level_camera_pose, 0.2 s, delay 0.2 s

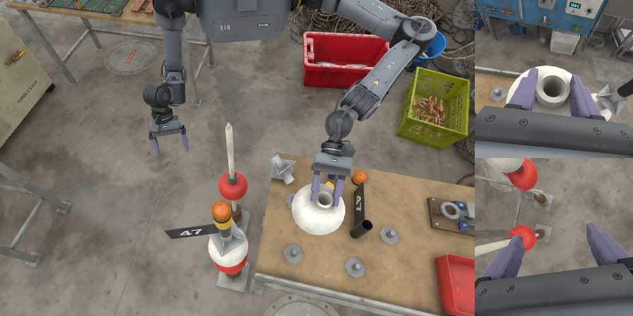R -249 821 524, 8 90 -42, -98 0 -18, 94. L 225 684 272, -21 46 -86, -97 0 23, 47. Base. Camera 1808, -1 86 51, 100 1 0
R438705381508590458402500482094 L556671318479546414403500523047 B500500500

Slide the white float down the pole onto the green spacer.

L540662337459546421411500546038
